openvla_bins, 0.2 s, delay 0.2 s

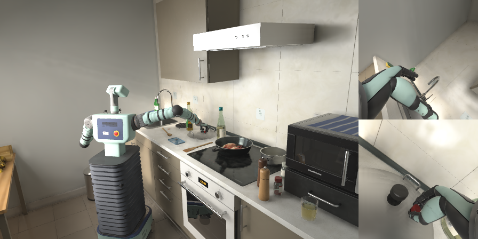R 234 112 2244, 15 88 45, 91 -30 29, 12, tips 13 28 104, 18 53 105, 3 52 104. L -612 -89 2507, 96 -26 13, 21 31 -93, 81, tips 13 10 103, 18 -89 104, 3 -89 105. Base. Camera 741, -5 -96 -26

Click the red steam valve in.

128 128 128 128 128 128 0 128 128 128 128 128 128 128 128 128 128 128 128 128 128 128 255 128 128 128 128 128 128 128 128 128 128 128 128
